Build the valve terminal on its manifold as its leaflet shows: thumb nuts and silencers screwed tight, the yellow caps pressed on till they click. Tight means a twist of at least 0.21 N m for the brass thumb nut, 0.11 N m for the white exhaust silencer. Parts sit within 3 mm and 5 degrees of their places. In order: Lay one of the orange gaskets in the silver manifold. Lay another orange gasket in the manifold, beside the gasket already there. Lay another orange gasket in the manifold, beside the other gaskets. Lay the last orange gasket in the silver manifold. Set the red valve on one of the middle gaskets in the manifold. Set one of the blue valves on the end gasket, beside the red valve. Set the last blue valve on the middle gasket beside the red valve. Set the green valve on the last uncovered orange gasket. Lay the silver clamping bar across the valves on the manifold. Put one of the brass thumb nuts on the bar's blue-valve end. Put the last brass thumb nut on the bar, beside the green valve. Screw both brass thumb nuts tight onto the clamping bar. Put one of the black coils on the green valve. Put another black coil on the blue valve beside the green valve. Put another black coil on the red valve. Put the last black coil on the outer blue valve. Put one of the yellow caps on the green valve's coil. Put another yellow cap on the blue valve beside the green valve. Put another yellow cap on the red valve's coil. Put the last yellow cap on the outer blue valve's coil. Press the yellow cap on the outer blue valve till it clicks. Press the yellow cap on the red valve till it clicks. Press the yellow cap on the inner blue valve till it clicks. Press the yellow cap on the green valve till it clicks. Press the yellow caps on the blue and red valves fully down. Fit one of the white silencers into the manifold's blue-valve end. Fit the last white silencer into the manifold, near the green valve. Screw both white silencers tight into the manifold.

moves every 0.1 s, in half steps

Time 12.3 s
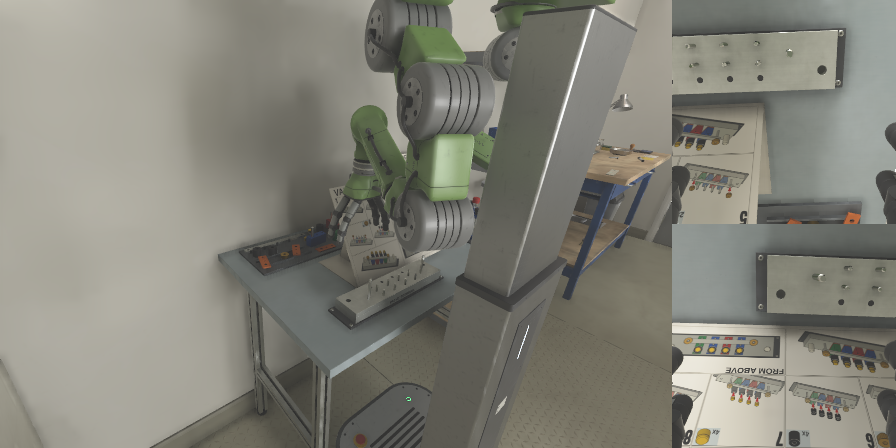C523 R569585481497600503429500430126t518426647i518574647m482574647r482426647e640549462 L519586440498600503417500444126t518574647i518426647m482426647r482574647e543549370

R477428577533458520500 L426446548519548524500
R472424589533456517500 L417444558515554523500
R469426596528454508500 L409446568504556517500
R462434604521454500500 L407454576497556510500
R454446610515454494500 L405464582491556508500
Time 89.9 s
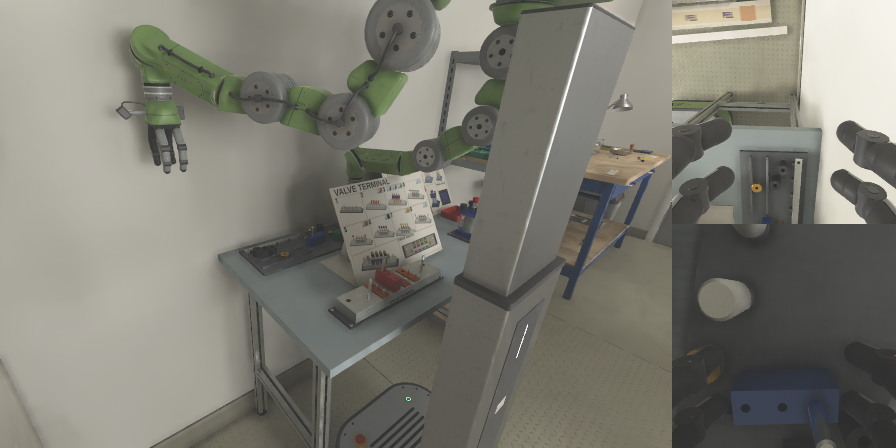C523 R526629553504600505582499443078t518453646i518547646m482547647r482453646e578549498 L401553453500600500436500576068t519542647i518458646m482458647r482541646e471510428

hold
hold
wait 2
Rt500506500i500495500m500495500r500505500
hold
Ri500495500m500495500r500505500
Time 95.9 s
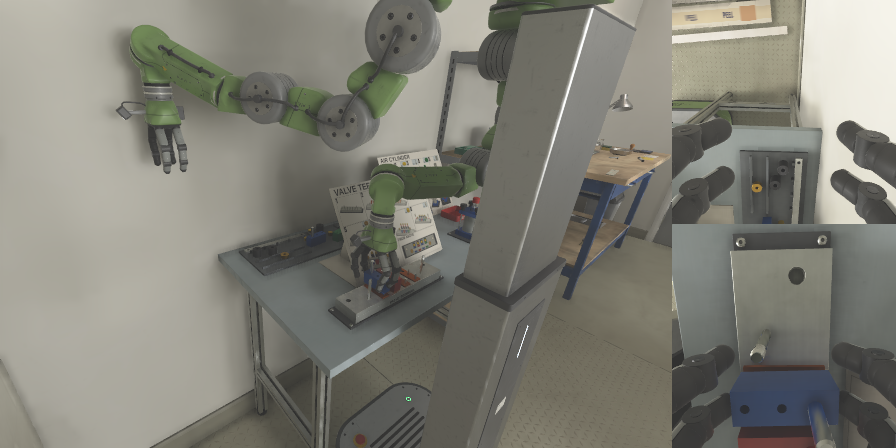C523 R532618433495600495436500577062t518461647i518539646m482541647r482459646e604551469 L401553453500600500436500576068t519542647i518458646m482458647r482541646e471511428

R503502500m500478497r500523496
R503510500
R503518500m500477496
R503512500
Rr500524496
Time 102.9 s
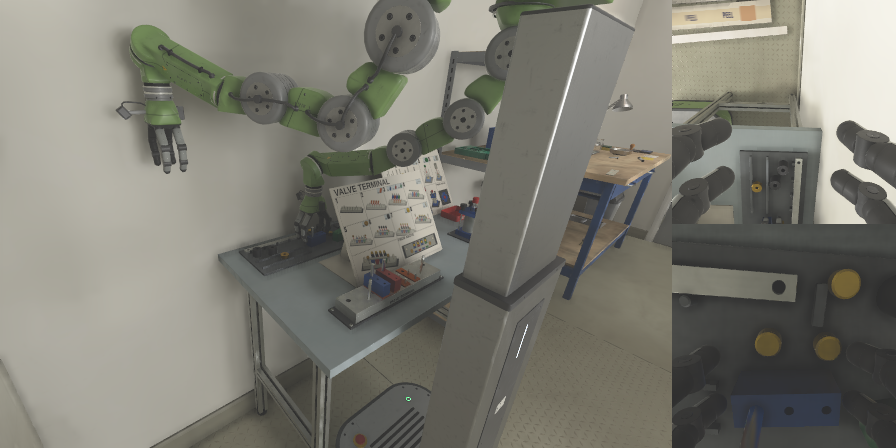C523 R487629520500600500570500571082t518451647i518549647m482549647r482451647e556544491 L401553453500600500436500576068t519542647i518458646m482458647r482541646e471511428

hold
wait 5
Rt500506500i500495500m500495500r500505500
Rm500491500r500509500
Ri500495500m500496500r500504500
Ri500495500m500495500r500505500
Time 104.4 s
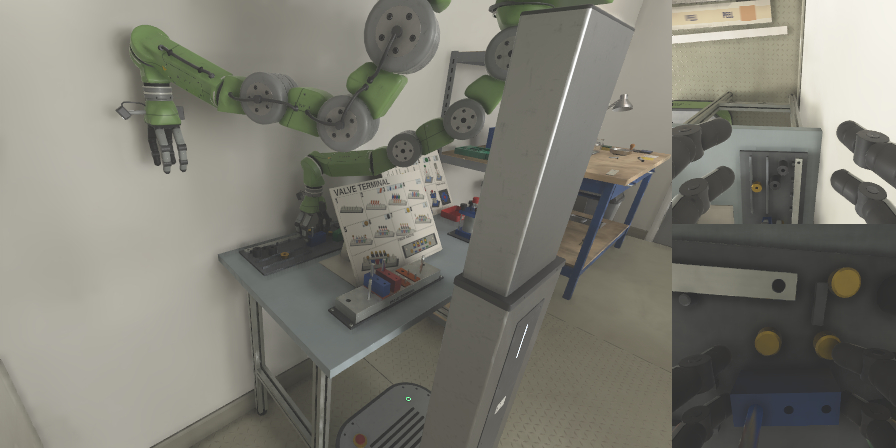C523 R487629519499600500570500571060t518461646i518537646m482543646r482459647e556544491 L401553453500600500436500576068t519542647i518458646m482458647r482541646e471511428

Rt500513498r500523496
R503496500t500494501i500510502m500497500r500502500
R503494500
R504482498t500490502m500496501
R507460498500504500500m500495500r500504500
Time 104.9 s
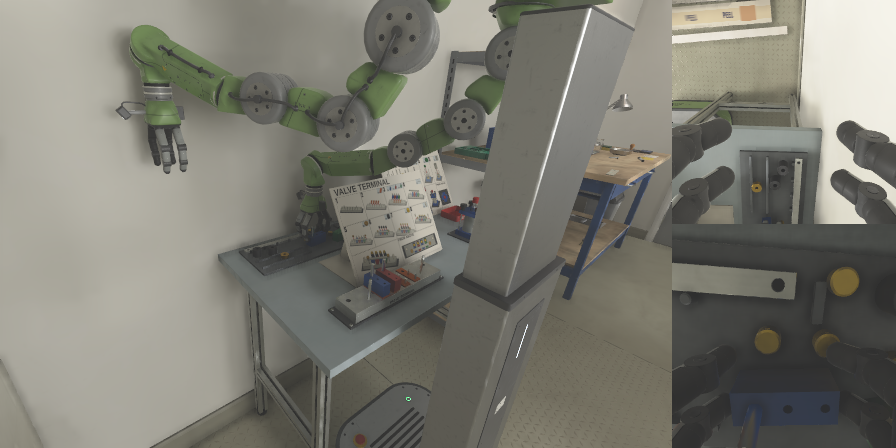C523 R487628519499600500570500571060t518461647i518537647m482543647r482458647e557544491 L401553453500600500436500576068t519542647i518458646m482458647r482541646e471511428

R511432493500510500500m500494500
R520408485500520500500m500494500r500505500
R525390479500528500500m500493500r500506500
R529380478502530501500
R529378475509532508500m500493500r500507500
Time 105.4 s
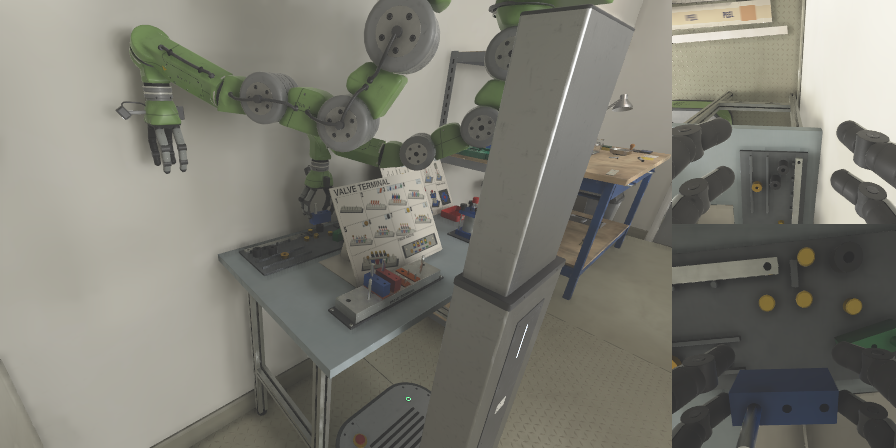C523 R492603516497600501583501556063t518461647i518539647m482542647r482457647e566545486 L401553453500600500436500576068t519542647i518458646m482458647r482541646e471511428

R530378473520534517500m500492499r500508499
R533380473525534523500
R536380470522534526500r500509499
R541384464516534524500m500491499r500509499
R547390456512536523500r500510499
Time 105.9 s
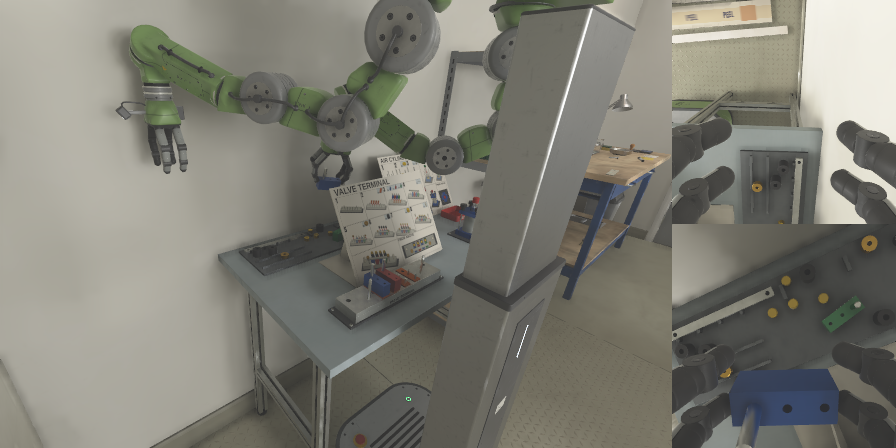C523 R500570508479595524595514528063t518461647i518539647m482542647r482458647e581545477 L401553453500600500436500576068t519542647i518458646m482458647r482541646e471510428

R556406445505538519500m500490499
R569426433499538517500r500511499
R580458423494536513500m500489498
R586492416491534511500
R585526414488534508500r500512499e589496494 Le499502502
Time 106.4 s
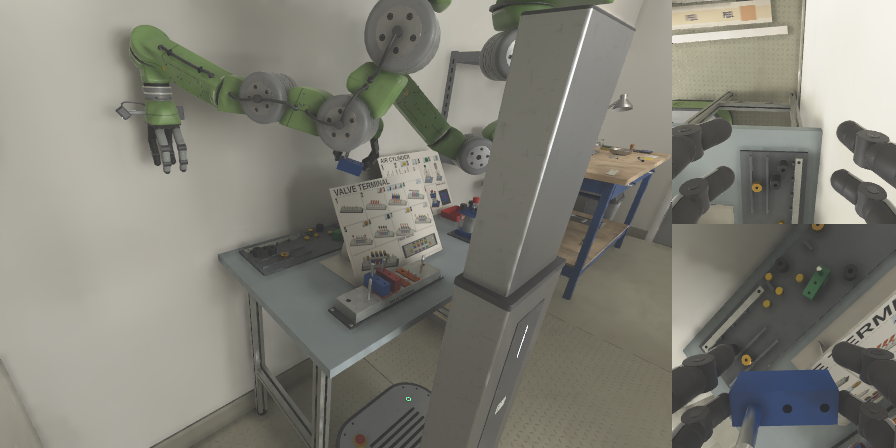C523 R519554489473591532595530495063t518461647i518539647m482542647r482458647e599543470 L401553453500600500436500576068t519542647i518458646m482458647r482541646e471510428

R580554421486536507500m500488499
R571576431483534501500m500488499r500513499
R563590441478534498500e552528515
R558598444475534492500m500487499r500514499
R554602448472532490500
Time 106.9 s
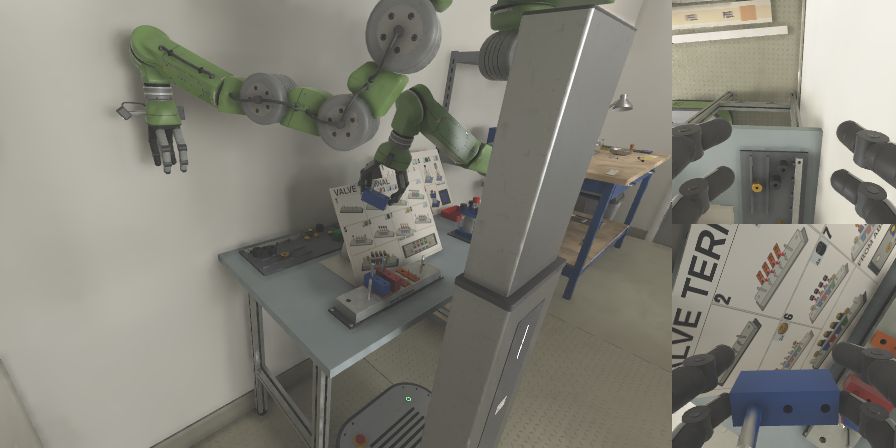C523 R538575471481595524587528460063t518461647i518539647m482542646r482459647e617549473 L401553453500600500436500576068t519542647i518458646m482458647r482541646e471511428

R550604453472532487500m500486498r500514498
R549606455470532483500m500485498r500514498
R549604455472532484500
R549602455478532486500m500484498r500515498
R543590461485528490500
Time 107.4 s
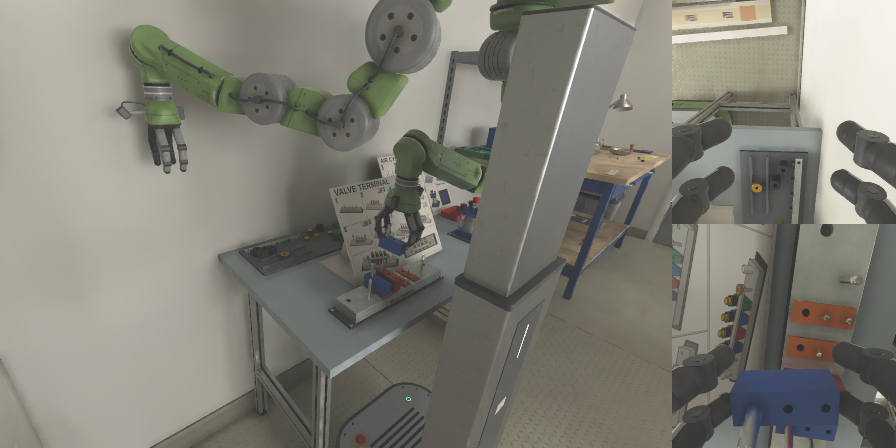C523 R551604457498600504572504431063t518461647i518539647m482542646r482459647e624560475 L401553453500600500436500576068t519542647i518458646m482458647r482541646e471511428

R534572469491522495500
R524548478496516499500m500483498
R512520489r500516498
Rm500482498
R503498500r500516497
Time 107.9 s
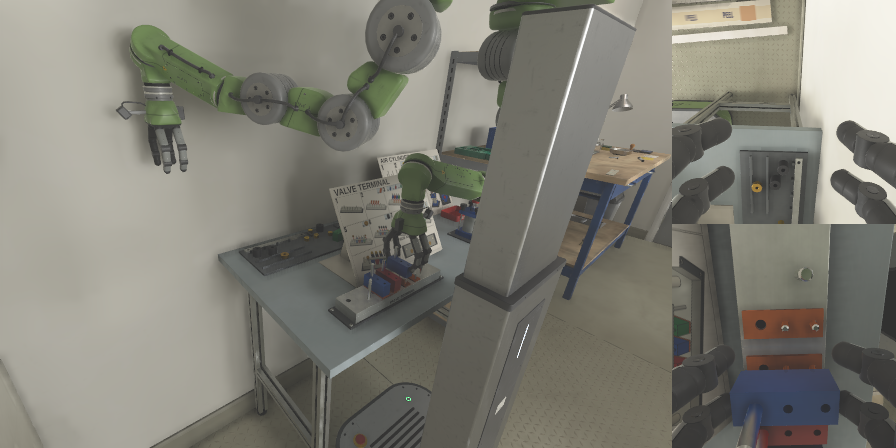C523 R556615453501600500564500423063t518461647i518539647m482542646r482459647e628562478 L401553453500600500436500576068t519542647i518458646m482458647r482541646e471511428

Rr500517497
R503502500m500481498
R504510501
R504512501
R502510501m500480497r500518497
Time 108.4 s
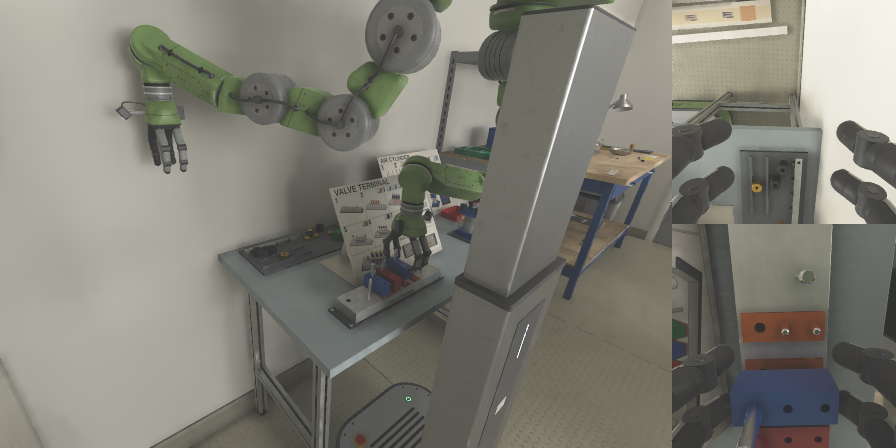C523 R556617453501600500564500423063t518461647i518539647m482541647r482459647e628562478 L401553453500600500436500576068t519542647i518458646m482458647r482541646e471511428

R503508500
R503508500r500519497
Rm500479497
hold
R503500500r500520497
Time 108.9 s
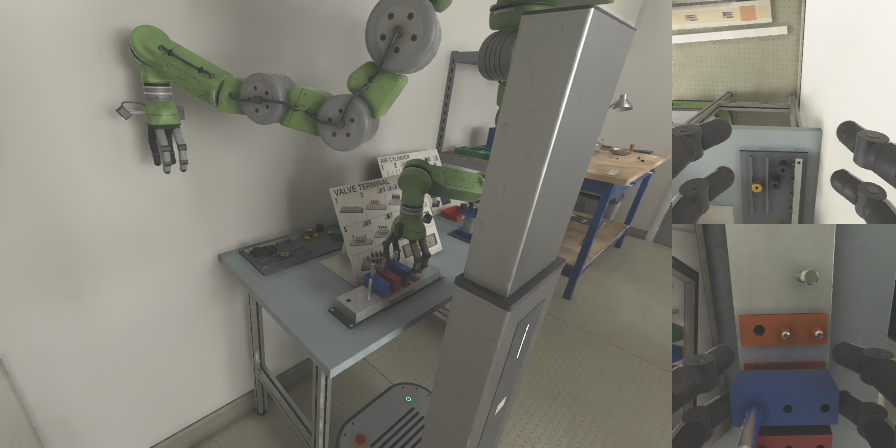C523 R556618453501600500564500423063t518461647i518539647m482541647r482459647e628562478 L401553453500600500436500576068t519542647i518458646m482458647r482541646e471511428

hold
Rm500478497
Rm500478496
R503504500r500521497
R503514500m500477496
R503516500r500522496
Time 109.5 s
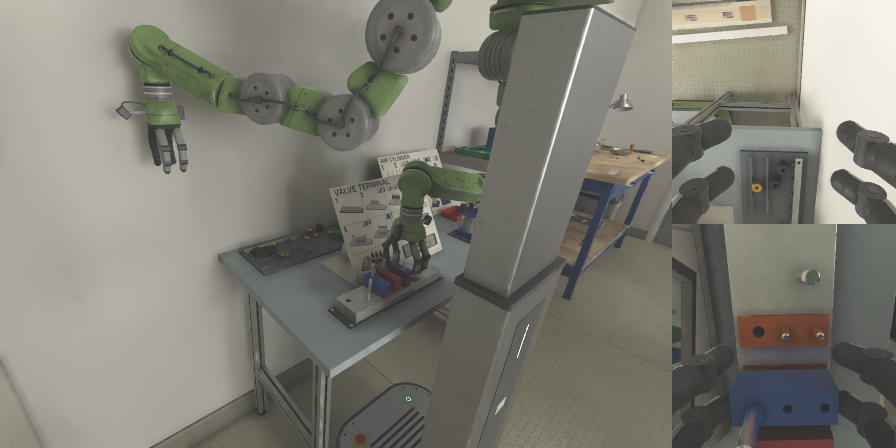C523 R556620453501600500564500423063t518461647i518539647m482541647r482459647e628562478 L401553453500600500436500576068t519542647i518458646m482458647r482541646e471511428

R503508500
hold
Rm500476496
Rr500523496
Rm500476495
Rt500497500i500503500m500479496r500520497
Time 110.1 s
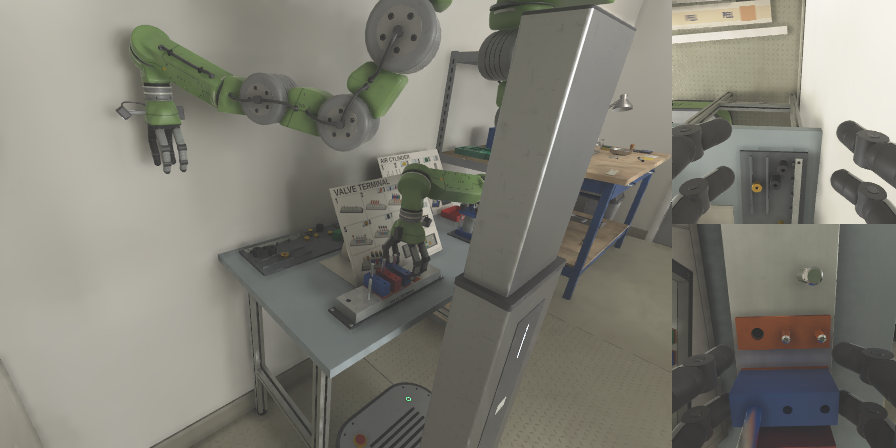C523 R556621453500600500564500423063t518461647i518539647m482541647r482459646e629562478 L401553453500600500436500576068t519542647i518458646m482458647r482541646e471511428

R503500500502498501500t500491500i500509500m500485498r500514498
Rt500491500i500509500m500487499r500512499
R503498500500500500500m500488499r500511499
Rm500490499r500510500
Rm500491499r500509500
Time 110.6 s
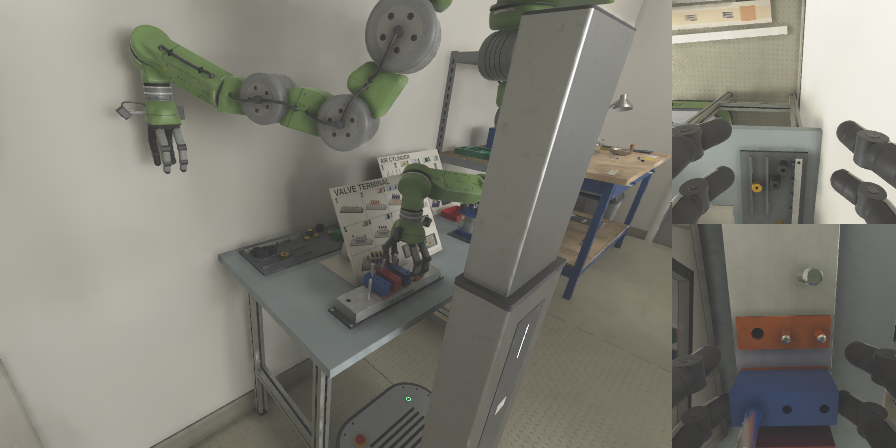C523 R556621453500600500564500423081t518452647i518548647m482541647r482458647e628562478 L401553453500600500436500576068t519542647i518458646m482458647r482541646e471511428

Rm500493500r500507500
Rm500494500r500506500
Rm500496500r500505500
Rm500497500r500504500
Rm500498500r500503500
Rm500499500r500501500
Rm500501500r500500499
Rm500502500r500499500
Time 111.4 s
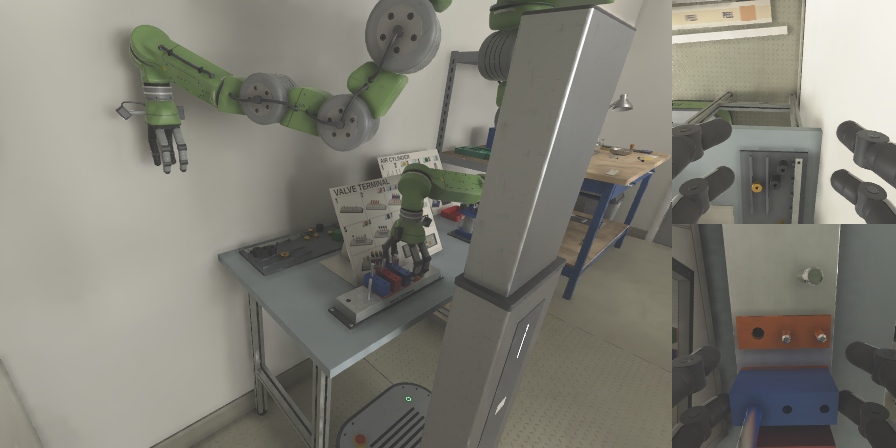C523 R556621453500600500564500423081t518452647i518548647m482543647r482457647e628562478 L401553453500600500436500576068t519542647i518458646m482458647r482541646e471511428

Rm500503500r500498500
Rm500504500r500498500
Rt500499500i500501500m500505500r500496500
Rt500496500i500504500m500507500r500493500
hold
hold
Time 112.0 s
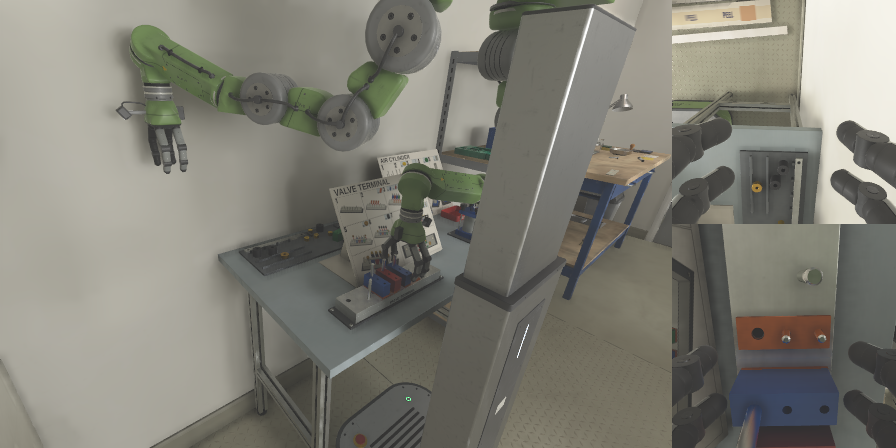C523 R556621453500600500564500423086t518449647i518551647m482551647r482450647e628562478 L401553453500600500436500576068t519542647i518458646m482458647r482541646e471511428

hold
hold
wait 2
R499470507503506503500t500503500r500501500
R494438516509514505500t500509500i500492500m500492500r500508500
R486418530521526512500t500503500i500499500m500499500r500502500
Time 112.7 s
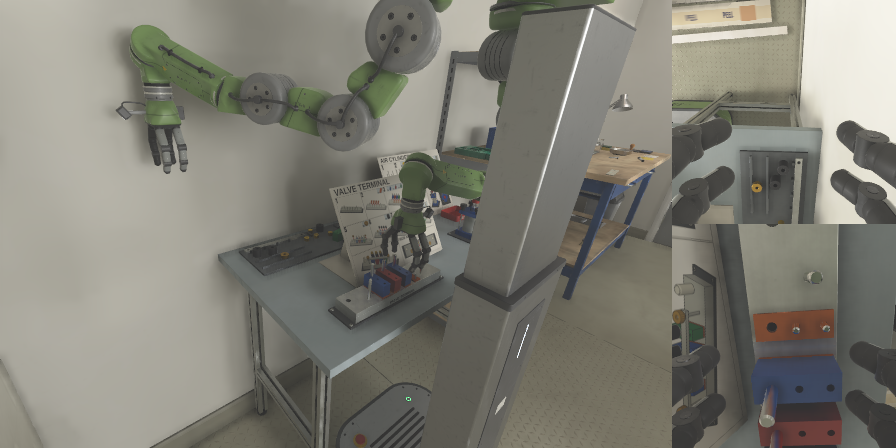C523 R554612456497600506558506419080t518453647i518549647m482549647r482452647e628562478 L401553453500600500436500576068t519542647i518458646m482458647r482541646e471511428

R474404543533538520500t500504500i500494500m500494500r500506500
R468396551536544525500t500497500i500501500m500501500r500498500
R467394555535548530500
R467396558530548530500
R466396560522548529500
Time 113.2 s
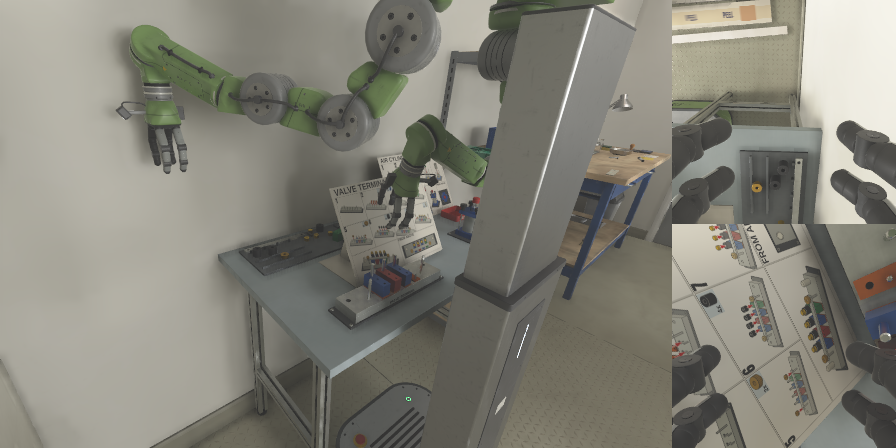C523 R545584471482591538514540410082t518451647i518549647m482548647r482452647e622557477 L401553453500600500436500576068t519542647i518458646m482458647r482541646e471511428

R463398566514548527500
R458402572504548524500
R453410581493548520500
R448422590486546517500
R442444600482544516500
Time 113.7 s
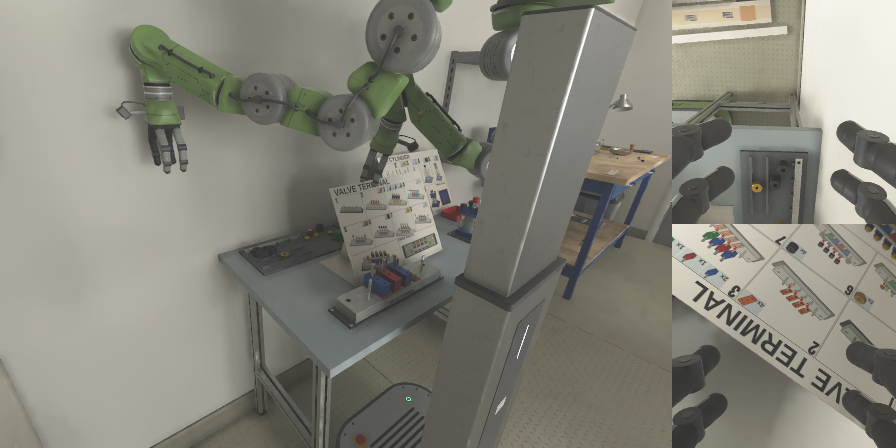C523 R531560493484590541466534412082t518451647i518549647m482549647r482451647e608547470 L401553453500600500436500576068t519542647i518458646m482458647r482541646e471511428

R438472605480542515500
R442512603479538509500
R450550597478532505500
R464584580474522494500
R477606562467514483500
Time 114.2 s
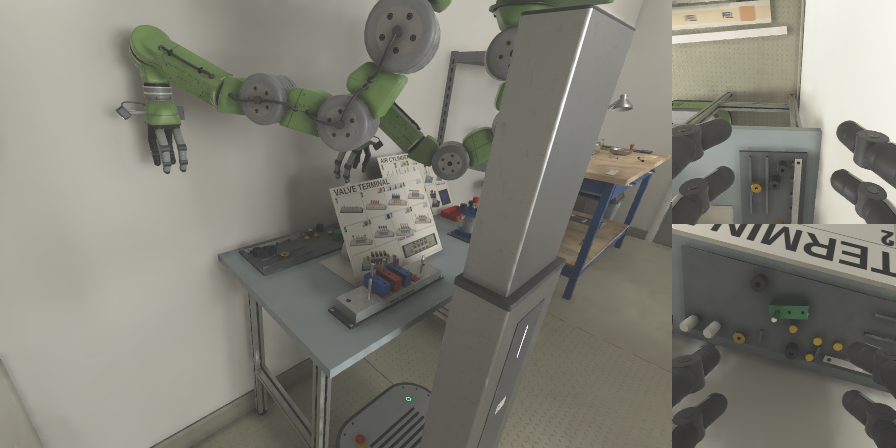C523 R517573517495597522441515421082t518451647i518549647m482549647r482451647e585549478 L400553453500600500436500576068t519542647i518458646m482458647r482541646e471511428

R487616547462508476500
R493620536462502474500
R496622530463500472500
R498618527466500472500
R499598523471500476500
